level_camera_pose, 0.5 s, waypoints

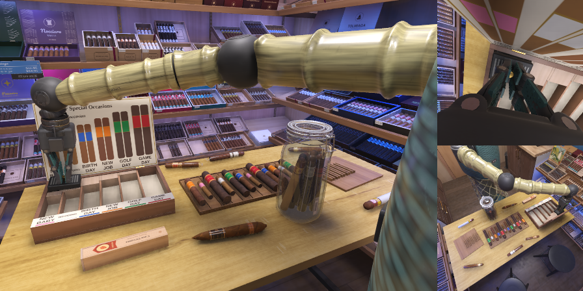R -437 355 687, -9 99 6, 92 6 38, 8. Base. Camera 1189, 0 36 93, 100 -1 0
R391589422491599506592506538008 B500500500

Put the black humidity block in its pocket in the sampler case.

R389592422501600501592499538000
